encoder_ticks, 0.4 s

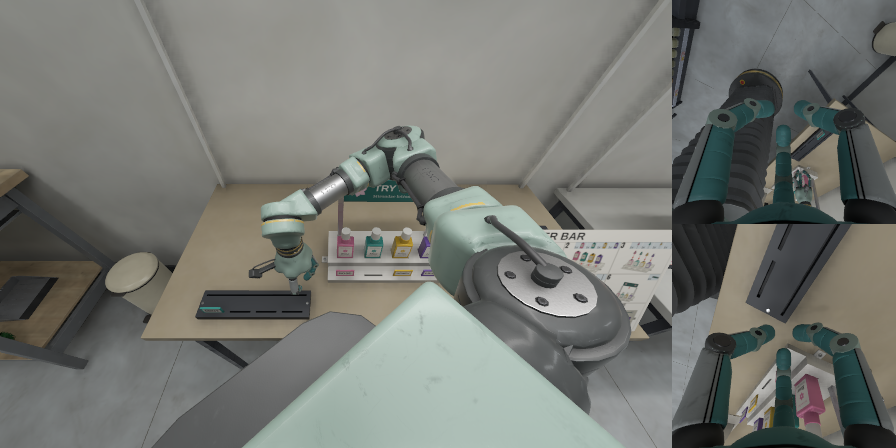R joints 78 39 -102 122 -137 95 -84, 381 -158 936, -2 -1 -100, 78 -62 0, 24, tips 0 -20 147, 17 10 146, -17 10 146. L joints 124 83 -98 114 -134 146 0, 335 460 1217, -1 0 -100, 91 42 -1, 26, tips 0 21 147, 18 -10 146, -18 -11 146. Torso joints 484. Base. Head -38 49. Camera 86 -47 1516, 51 -41 -76, -62 -78 0
2932,2493,884,3438,490,3127,1089,24,0,-20,147,17,10,146,-17,10,146,3456,2996,935,3348,528,3708,2050,26,0,21,147,18,-10,146,-18,-11,146,484,0,0,2048,1610,2609

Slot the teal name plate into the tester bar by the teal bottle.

2938,2272,917,3211,542,3131,1073,24,0,-20,147,18,10,146,-18,10,146,3456,2996,936,3349,528,3709,2051,25,0,22,146,17,-11,146,-18,-11,146,484,0,0,2048,1610,2609
